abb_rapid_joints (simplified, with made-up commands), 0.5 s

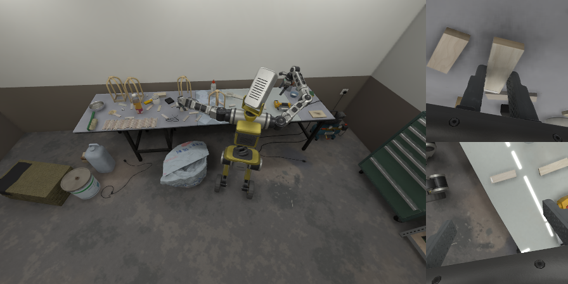R joints 111 42 -86 65 111 -105 -60, 519 -256 352, 1 26 -97, 100 0 1, 110. L joints 87 75 -125 45 -58 34 -7, 430 728 38, 42 26 -87, -53 85 0, 27. Torso joints 253. Base. Camera -974 83 1220, 64 12 -76, 21 -98 2
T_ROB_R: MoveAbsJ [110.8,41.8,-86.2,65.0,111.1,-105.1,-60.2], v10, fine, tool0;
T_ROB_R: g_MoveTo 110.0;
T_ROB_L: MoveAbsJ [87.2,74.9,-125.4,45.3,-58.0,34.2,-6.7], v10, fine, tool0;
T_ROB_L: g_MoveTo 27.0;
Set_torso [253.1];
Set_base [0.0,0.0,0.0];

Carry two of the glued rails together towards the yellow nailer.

T_ROB_L: MoveAbsJ [97.0,83.7,-121.9,74.5,-104.3,51.0,59.1], v300, fine, tool0;
T_ROB_L: g_MoveTo 0.0;
